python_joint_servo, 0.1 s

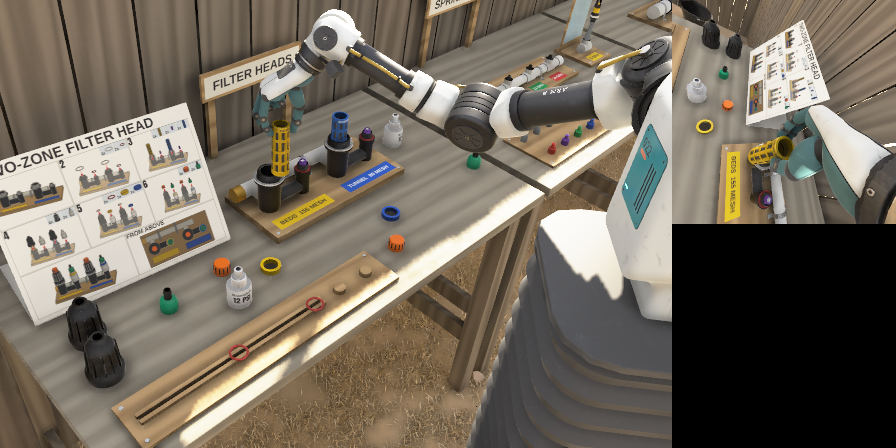R joints 44 30 67 41 -81 -27, 601 -435 243, -1 1 -100, 95 30 -1, 30, tips 16 23 124, 23 68 125, 7 68 125, -10 41 57, -22 41 51. Torso joints 460. Base. Camera 416 720 987, 4 -76 -65, -99 -10 6
arm.servo_j([0.764, 0.520, 1.168, 0.710, -1.410, -0.474])
arm.gripper.move(0.030)
arm.move_thumb(0.016, 0.023, 0.124)
arm.move_index(0.023, 0.068, 0.125)
arm.move_middle(0.007, 0.068, 0.125)
arm.move_ring(-0.010, 0.041, 0.057)
arm.move_little(-0.022, 0.041, 0.051)
torso.move(0.460)
base.move(0.000, 0.000, 0.000)

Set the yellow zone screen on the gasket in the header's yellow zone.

arm.servo_j([0.904, 0.492, 0.915, 0.667, -1.330, -0.597])
arm.gripper.move(0.015)
arm.move_thumb(0.017, 0.040, 0.120)
arm.move_index(0.022, 0.061, 0.123)
arm.move_middle(0.006, 0.058, 0.122)
arm.move_ring(-0.011, 0.042, 0.056)
arm.move_little(-0.022, 0.042, 0.050)
